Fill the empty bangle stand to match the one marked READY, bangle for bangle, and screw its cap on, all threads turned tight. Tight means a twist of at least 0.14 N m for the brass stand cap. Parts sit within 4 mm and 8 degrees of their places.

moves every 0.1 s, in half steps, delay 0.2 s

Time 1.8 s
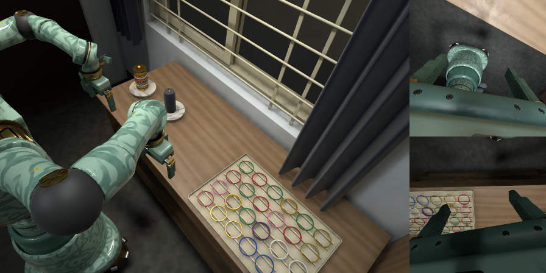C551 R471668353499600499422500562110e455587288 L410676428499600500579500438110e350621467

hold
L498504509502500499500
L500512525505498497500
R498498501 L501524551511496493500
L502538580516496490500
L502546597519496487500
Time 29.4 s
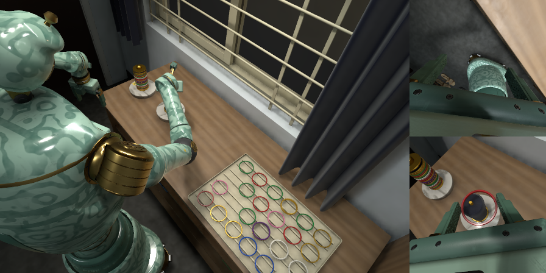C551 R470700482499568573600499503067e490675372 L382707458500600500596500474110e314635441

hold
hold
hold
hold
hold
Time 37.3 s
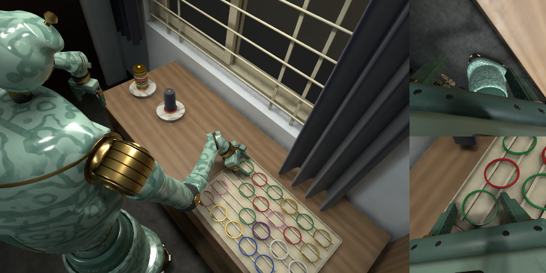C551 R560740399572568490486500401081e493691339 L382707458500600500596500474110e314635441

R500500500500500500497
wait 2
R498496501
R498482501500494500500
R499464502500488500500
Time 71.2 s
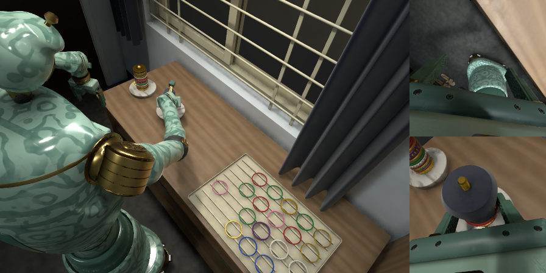C551 R467728486494568573600500508067e483675376 L382707458500600500596500474110e314635441

hold
hold
hold
R499502498498500501515
hold
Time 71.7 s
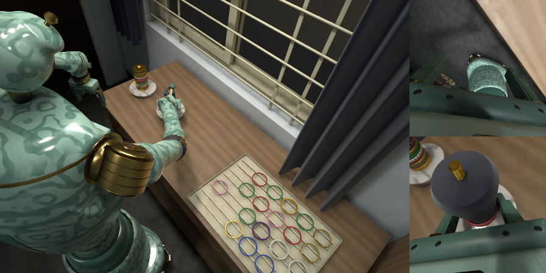C551 R467731485494568573600499508067e481675376 L382707458500600500596500474110e314635441

hold
R500498500501500502500
R500492494
R503484479
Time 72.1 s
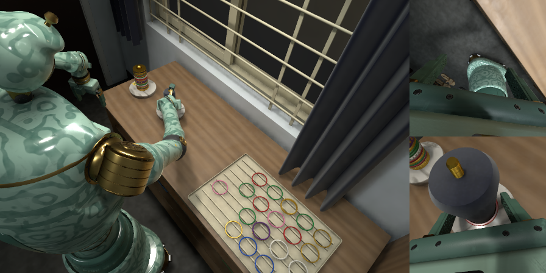C551 R467732485494568573600500508082e481675376 L382707458500600500596500474110e314635441

R507472455
R511458431
R525458413500504500500
R545474410500512500500
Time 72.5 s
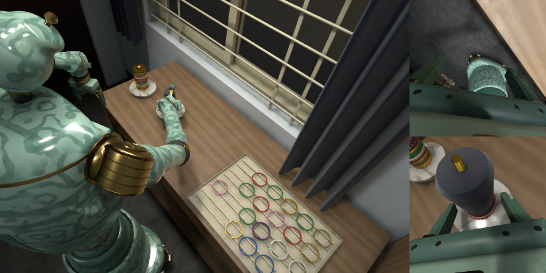C551 R467728480494568573600500508082e486679370 L382707458500600500596500474110e314635441

R561490410500520500500
R572500413500526500500
R577504414500530500500e517522413
R577506414500532500500e509518415
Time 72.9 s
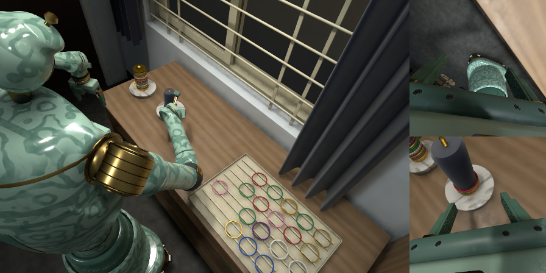C551 R476722461500568573600500500082e497686351 L382707458500600500596500474110e314635441

R579506413500532500500e511512416
R579506413500532500500e510506419
R578506411500532500500
R578506411499532498500
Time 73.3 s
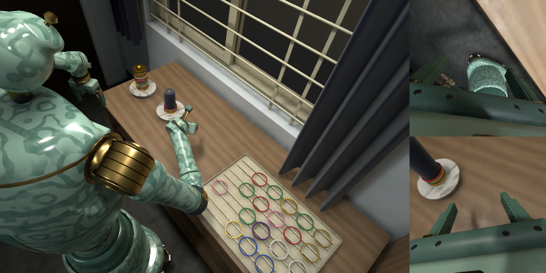C551 R493723442517568571597500477082e500689332 L382707458500600500596500474110e314635441

R580506411499534498500
R579506413500534500500
R578506411500532500500e501488432
R580506409499532498500e497486435
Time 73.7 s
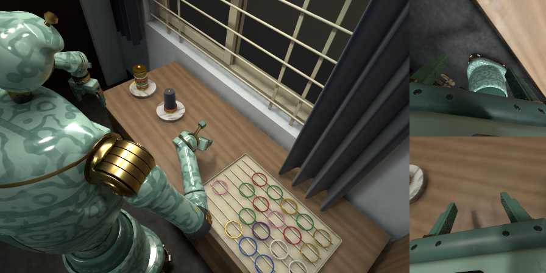C551 R510724422533568565589500454082e503688315 L382707458500600500596500474110e314635441

R578506409499532498500e498484438
R578504411500534500500e499480442
R578506409498534501500e498478445
R575506406498532499500e495478448
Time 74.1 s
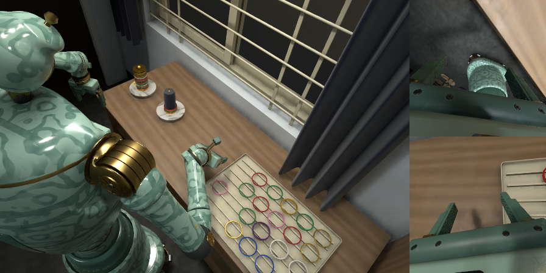C551 R526725403548568556576500435082e503685300 L382707458500600500596500474110e314635441

R572506405499532498503
R572504403500534500500
R569504401500534500500
R564506398499534498500
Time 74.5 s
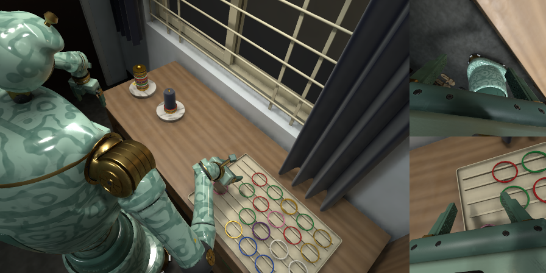C551 R540726386558568544560500420083e502679288 L382707458500600500596500474110e314635441

R562506397498534499500e480486462
R560506396498532501500e478486464
R557506394500532500500
R555506393499534498500
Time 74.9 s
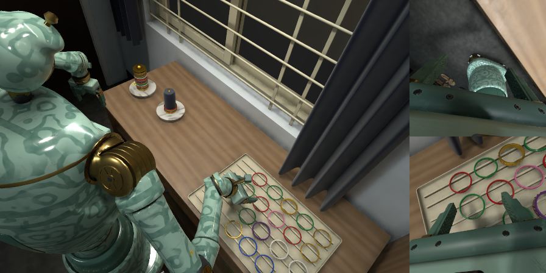C551 R556727362568568527536500407085e500674279 L382707458500600500596500474110e314635441

R554506391498534499500
R552506391498534501500
R551504394500532500500
R549504396500532500500
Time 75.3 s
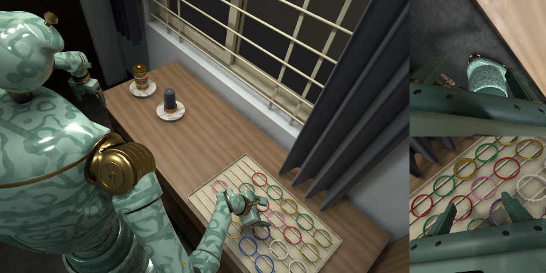C551 R568729339572568510513500401085e496670272 L382707458500600500596500474110e314635441

R541504411500528500500
R529504437499520498500
R515502463498512499500
R504500484
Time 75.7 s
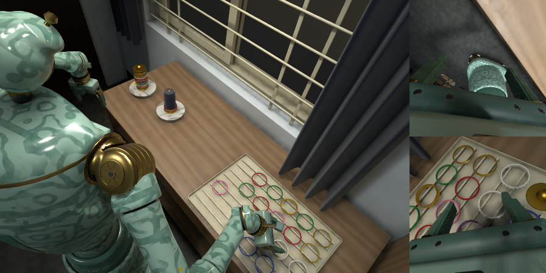C551 R579729317573568494491501400085e495668269 L382707458500600500596500474110e314635441

hold
R499500498500500500500
R500500500
hold
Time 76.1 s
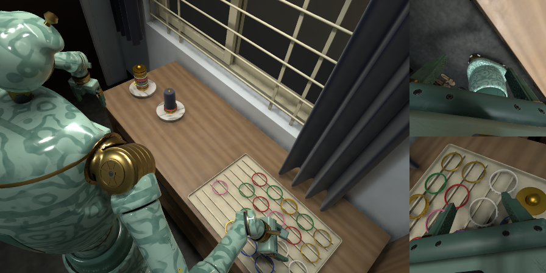C551 R581730312573568489486500401085e495668268 L382707458500600500596500474110e314635441

R500504500
R499512498
R498524499
R498536499
R499536498
